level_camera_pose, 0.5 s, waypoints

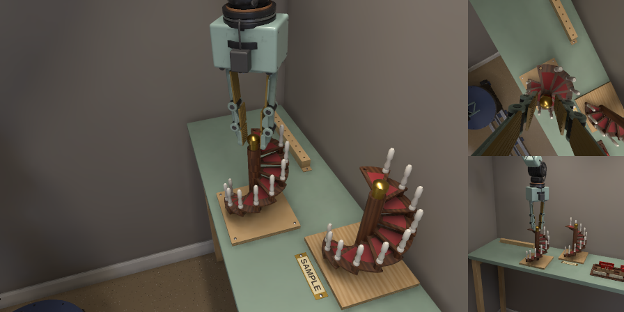R 16 402 567, 0 100 0, 93 0 -36, 38. Base. Camera 652, -4 63 78, 100 7 0
R504601392500600500593500464038 B500500500

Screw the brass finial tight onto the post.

R504601392500600500591500542038
